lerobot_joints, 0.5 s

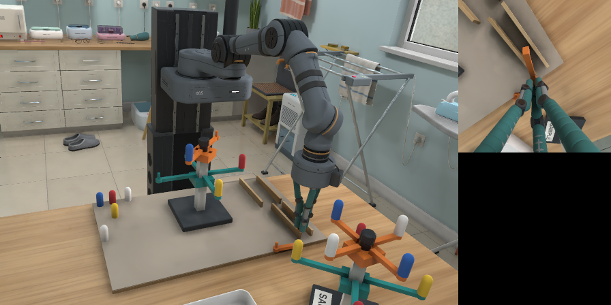R joints -21 18 64 73 -12 49 -15, 665 89 885, 1 1 -100, -10 100 1, 8. Torso joints 859. Base. Camera 1320 -473 1467, -81 40 -43, 41 91 9
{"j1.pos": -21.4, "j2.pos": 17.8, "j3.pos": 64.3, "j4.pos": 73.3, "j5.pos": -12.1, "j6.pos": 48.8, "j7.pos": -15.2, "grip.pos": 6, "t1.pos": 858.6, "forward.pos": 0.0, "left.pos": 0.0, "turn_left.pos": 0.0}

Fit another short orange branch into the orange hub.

{"j1.pos": -23.6, "j2.pos": 21.0, "j3.pos": 62.8, "j4.pos": 77.1, "j5.pos": -12.0, "j6.pos": 46.3, "j7.pos": -9.4, "grip.pos": 0, "t1.pos": 858.7, "forward.pos": 0.0, "left.pos": -0.2, "turn_left.pos": 0.0}
